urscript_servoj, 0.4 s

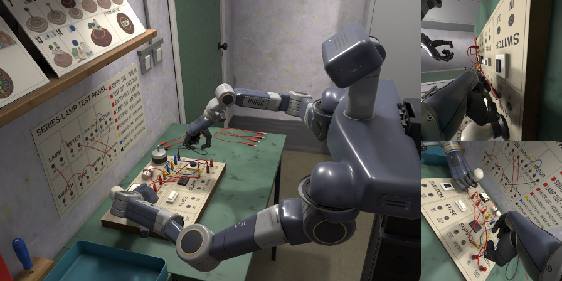R joints 61 80 -75 93 76 -69 7, 552 -262 159, 0 0 -100, 92 38 0, 10, tips 17 29 106, 18 65 108, 6 44 74, -10 40 66, -21 39 59. L joints 8 69 -66 31 113 -60 -136, 690 -22 54, 62 -38 -69, 52 85 0, 15, tips 15 -25 106, 17 -68 107, 7 -44 70, -10 -41 61, -22 -40 55. Torso joints 573. Base. Camera 115 840 874, 29 -82 -50, -95 -30 -5
servoj([1.0605, 1.3920, -1.3046, 1.6177, 1.3240, -1.1977, 0.1203]) # right
rq_move(228) # right
set_thumb([0.017, 0.029, 0.106]) # right
set_index([0.018, 0.065, 0.108]) # right
set_middle([0.006, 0.044, 0.074]) # right
set_ring([-0.010, 0.040, 0.066]) # right
set_little([-0.021, 0.039, 0.059]) # right
servoj([0.1452, 1.2125, -1.1509, 0.5487, 1.9805, -1.0442, -2.3755]) # left
rq_move(214) # left
set_thumb([0.015, -0.025, 0.106]) # left
set_index([0.017, -0.068, 0.107]) # left
set_middle([0.007, -0.044, 0.070]) # left
set_ring([-0.010, -0.041, 0.061]) # left
set_little([-0.022, -0.040, 0.055]) # left
set_torso([0.573])
set_base([0.000, 0.000, 0.0000])

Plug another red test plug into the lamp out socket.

servoj([1.0606, 1.3904, -1.3058, 1.6172, 1.3229, -1.1965, 0.1196]) # right
rq_move(227) # right
set_index([0.018, 0.065, 0.107]) # right
set_ring([-0.010, 0.040, 0.067]) # right
servoj([0.4040, 1.2774, -1.2511, 0.8748, 1.9379, -1.1185, -2.0657]) # left
rq_move(216) # left
set_thumb([0.017, -0.026, 0.106]) # left
set_index([0.018, -0.067, 0.108]) # left
set_middle([0.007, -0.044, 0.073]) # left
set_ring([-0.010, -0.041, 0.065]) # left
set_little([-0.021, -0.040, 0.058]) # left
set_base([0.000, 0.000, 0.0004])
